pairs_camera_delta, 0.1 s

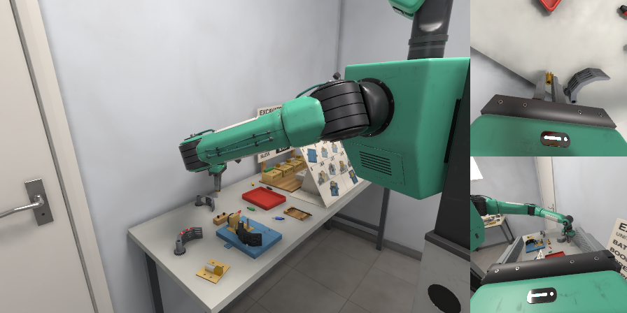R 375 -264 1166, -87 25 -43, -49 -29 82, 110. L -82 142 1193, -4 95 32, -30 29 -91, 13. Base. Camera 546, -5 -95 -30

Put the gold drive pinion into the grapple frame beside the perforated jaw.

R: position x=+0 y=+0 z=+0 | L: position x=+7 y=-5 z=-33 rotation rx=+0.0 ry=+1.9 rz=+0.6 grip=-5 | base forward=+0 left=+0 turn_left=+0.0
